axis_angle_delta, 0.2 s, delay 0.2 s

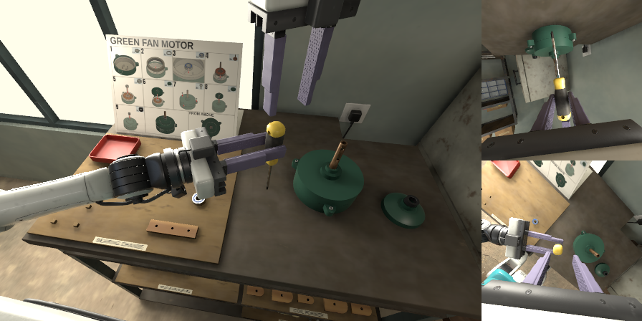R 473 8 319, 0 -1 -100, 60 -80 1, 56. L 469 20 220, 54 -84 -6, 84 54 -1, 33. Base. Head 12 49. Camera 147 17 534, 64 14 -75, 21 -98 0

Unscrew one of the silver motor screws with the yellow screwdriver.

right position: -0.2 1.2 0.1; rotation: 0.04 -0.03 -1.00 4.8
left position: 0.0 -0.1 0.0; gripper: 2.3
base: 0.0 0.0 0.0
